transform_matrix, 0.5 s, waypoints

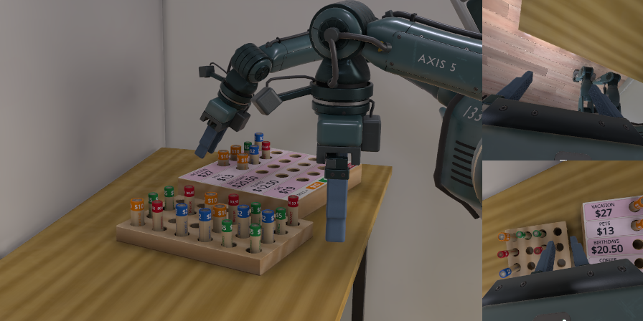R 594 -237 144, 46 -16 -88, -31 -95 1, 30. L 328 432 264, 0 0 -100, 0 -100 0, 110. Base. Camera 328 1312 583, 12 -95 -28, -99 -13 0
right matrix: 0.832 -0.314 0.457 0.594 -0.272 -0.949 -0.156 -0.237 0.482 0.005 -0.876 0.144; gripper: 0.030
left matrix: 1.000 0.000 0.000 0.328 0.000 -1.000 -0.001 0.432 0.000 0.001 -1.000 0.264; gripper: 0.110
base: 0.000 0.000 0.000

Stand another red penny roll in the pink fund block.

right matrix: 0.845 -0.258 0.469 0.618 -0.227 -0.966 -0.122 -0.168 0.484 -0.003 -0.875 0.114
left matrix: 1.000 -0.001 0.000 0.328 -0.001 -1.000 -0.001 0.432 0.000 0.001 -1.000 0.264
